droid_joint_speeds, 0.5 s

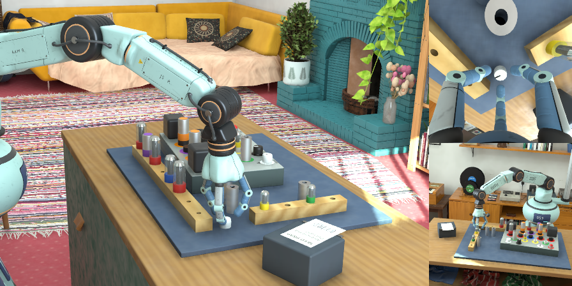R joints 47 65 47 10 63 13, 477 -498 44, 9 4 -100, 42 -91 0, 40, tips 0 -28 146, 24 14 146, -25 15 146. Torso joints 311. Base. Camera -61 -1744 646, 36 88 -31, 93 -37 1

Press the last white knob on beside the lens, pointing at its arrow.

[0.00, 0.04, -0.01, 0.00, -0.03, 0.00, 0.71, 0.000, 0.000, 0.000, 0.000, 0.000, 0.000, 0.000, 0.000, 0.000, 0.000, 0.000, 0.000, 0.000]
